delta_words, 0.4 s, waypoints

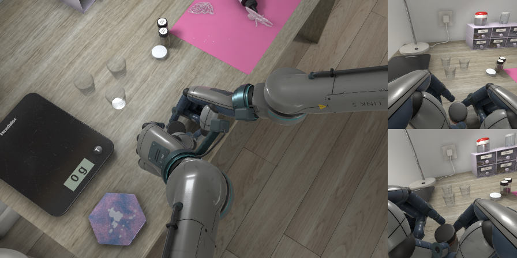R -50 726 314, -60 65 -46, -62 -2 79, 11, tips 14 22 122, 16 64 122, 7 33 70, -8 29 64, -17 31 57. L -53 699 301, 23 81 53, 93 -1 -38, 20, tips 15 -20 122, 15 -76 123, 6 -35 86, -9 -31 78, -18 -32 69. Camera 745, -2 92 40, 100 2 0

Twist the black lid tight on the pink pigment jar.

R right 0 close 11t503522494i503480494m500500500r500500499l501500501 L right 4 down 3 away 1 ccw 25 close 8t500496501i500510500m500498500r500500500l500500501
